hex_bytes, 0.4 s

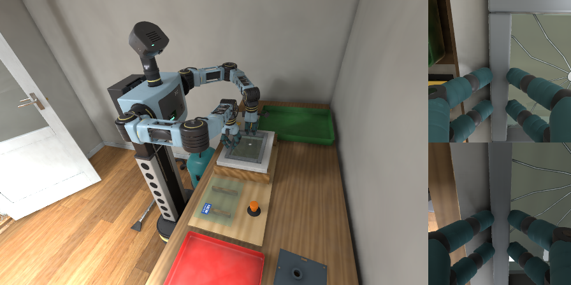R 18 648 807, 0 100 0, 94 0 -34, 11, tips 18 -12 130, 19 15 131, -19 15 131, -19 -13 130. L 137 648 906, 0 100 0, -34 0 -94, 11, tips 19 14 130, 19 -14 130, -19 -14 130, -19 14 131. Base. Camera 756, -7 61 79, 99 11 0

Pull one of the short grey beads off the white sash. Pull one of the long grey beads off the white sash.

8078067A680980B7F9FF18008008008008008008008008008008008007FF7FF838800800800FFF8008008008008008008007FA80D800800800800800800
